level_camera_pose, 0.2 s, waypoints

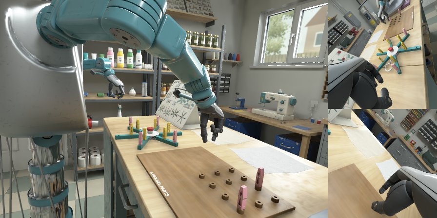R 169 214 634, -3 100 -2, 83 4 56, 13, tips 15 27 125, 15 67 126, 6 44 74. L -262 163 1092, 0 100 0, -93 0 37, 6, tips 17 -31 107, 18 -62 108, 6 -44 74. Base. Camera 316, 1 19 98, 100 -5 0
R542554409497600498583504556013t500500500i500500500m500500500 L434541523500600500407500537006t500500500i500500500m500500500 B500500500

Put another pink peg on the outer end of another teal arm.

R557554386497600498586504550014 L435541523500600500407500537007t500500499m500500499
